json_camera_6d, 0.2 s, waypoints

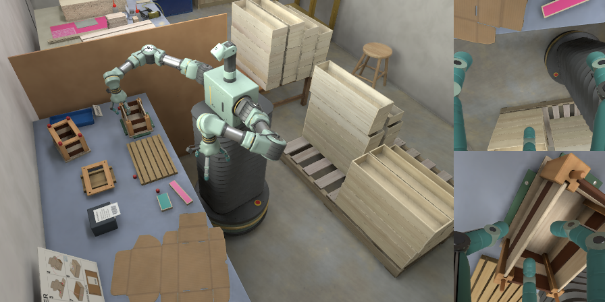R -632 -247 2080, 5 67 74, 91 -34 23, 59, tips 0 -37 146, 33 19 147, -33 19 147. L -72 56 1517, 0 70 72, -76 -47 45, 142, tips 0 82 147, 71 -41 147, -71 -41 147. Base. Camera 1444, 0 -70 -72
{"right": {"position": [-0.632, -0.247, 2.080], "rotation": [-0.405, -0.666, 0.626, 0.913, -0.335, 0.234], "gripper": 0.059, "thumb": [0.000, -0.037, 0.146], "index": [0.033, 0.019, 0.147], "middle": [-0.033, 0.019, 0.147]}, "left": {"position": [-0.072, 0.056, 1.517], "rotation": [-0.652, 0.545, -0.527, -0.758, -0.468, 0.455], "gripper": 0.142, "thumb": [0.000, 0.082, 0.147], "index": [0.071, -0.041, 0.147], "middle": [-0.071, -0.041, 0.147]}, "base": [0.000, 0.000, 0.000]}

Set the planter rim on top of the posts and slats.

{"right": {"position": [-0.650, -0.284, 2.071], "rotation": [-0.284, -0.698, 0.657, 0.957, -0.249, 0.149], "gripper": 0.059, "thumb": [0.000, -0.038, 0.146], "index": [0.033, 0.019, 0.146], "middle": [-0.033, 0.019, 0.147]}, "left": {"position": [-0.072, 0.056, 1.517], "rotation": [-0.652, 0.545, -0.527, -0.758, -0.469, 0.454], "gripper": 0.142, "thumb": [0.000, 0.082, 0.147], "index": [0.071, -0.041, 0.147], "middle": [-0.071, -0.041, 0.147]}, "base": [0.000, 0.000, 0.000]}
